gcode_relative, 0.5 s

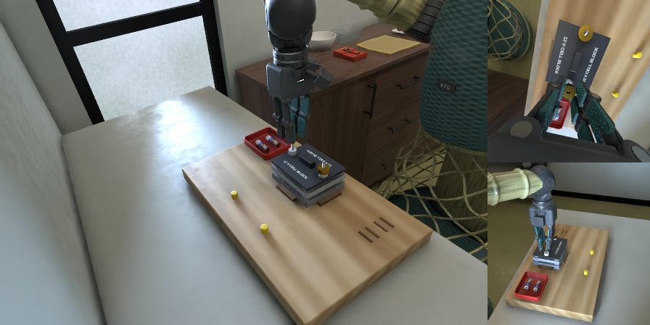R 718 72 151, 1 0 -100, 98 19 1, 20. Camera 982 591 504, -22 -77 -60, -93 35 -11

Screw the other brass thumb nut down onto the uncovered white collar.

G91 G1 X0.3 Y-1.0 Z-10.4 A0.0 B0.0 C0.0 S0.0
